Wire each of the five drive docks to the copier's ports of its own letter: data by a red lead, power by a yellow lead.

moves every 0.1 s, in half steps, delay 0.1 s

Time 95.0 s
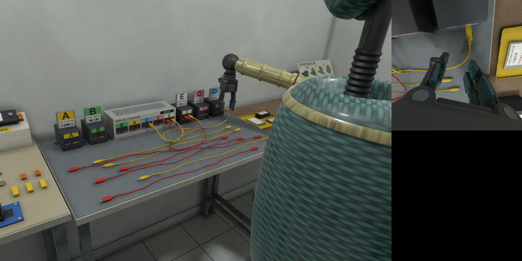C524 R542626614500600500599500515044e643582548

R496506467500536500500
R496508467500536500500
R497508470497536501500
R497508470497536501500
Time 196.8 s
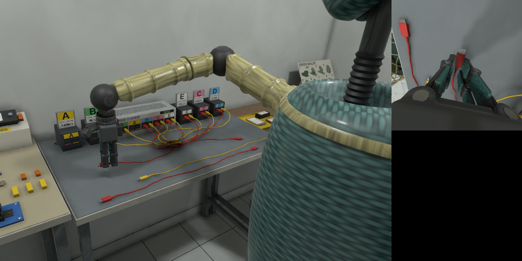C524 R426630474500600500463500593016e525553540

R483490537502540501500e507500504
R482492538502540501500
R482494538500538500500
R482494538500538500500
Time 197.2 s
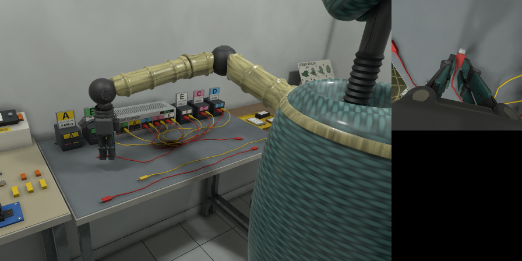C524 R423628482500600500491500600016e526552541

R482496538502538501500e503500502
R483496537502538501500e503502502
R482496538500538500500e502500501
R482494538500538500500e502500501
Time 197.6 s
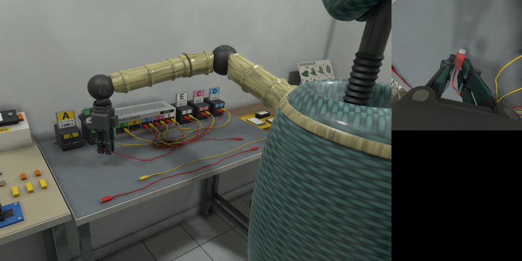C524 R419628491500600500520500598016e527552541

R482494538502538501500
R482496538502538501500
R483496537502538501500
R482496538500538500500e498502499
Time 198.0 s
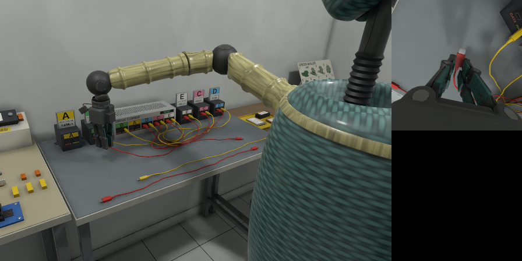C524 R415627499500600500548500588016e526551541

R482496538500538500500e498502499
R482496538500538500500e497500498
R480496537502538501500e495500497
R480498537502536501500e495500497
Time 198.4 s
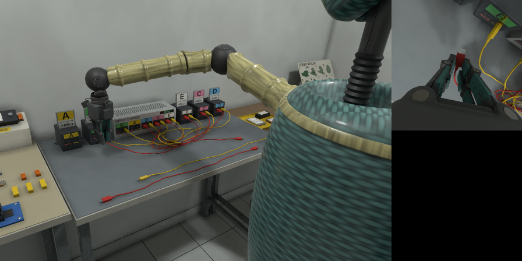C524 R411626508500600500571500570016e526552540

R478502541502526501500e493502496
R475506546500516500500e487508495
R472518544e483516493
R474528536502502501500e483516493
